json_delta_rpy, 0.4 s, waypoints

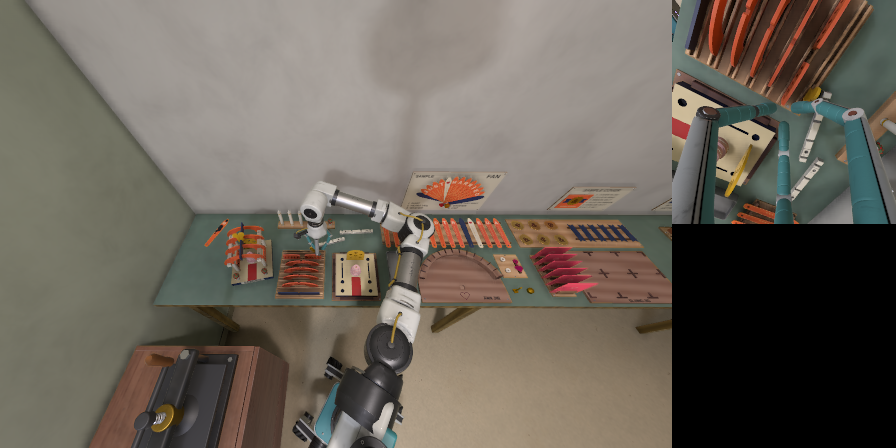R 448 -467 99, -1 1 -100, 51 -86 -1, 22, tips 0 -17 199, 15 9 199, -15 9 200. Base. Head -59 53. Camera 128 -75 964, 30 -51 -80, -86 -51 0

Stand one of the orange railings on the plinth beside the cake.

{"arm": {"position": {"x": 26.1, "y": 15.4, "z": -24.1}, "rotation": {"roll": -0.1, "pitch": -0.5, "yaw": 0.0}, "thumb": {"thumb_x": 0.0, "thumb_y": -0.1, "thumb_z": 0.0}, "index": {"index_x": -0.2, "index_y": -0.2, "index_z": -0.1}, "middle": {"middle_x": 0.2, "middle_y": -0.2, "middle_z": -0.1}}, "base": {"forward": 0.4, "left": -0.1, "turn_left": 0.0}, "head": {"pan": 0.1, "tilt": 0.0}}
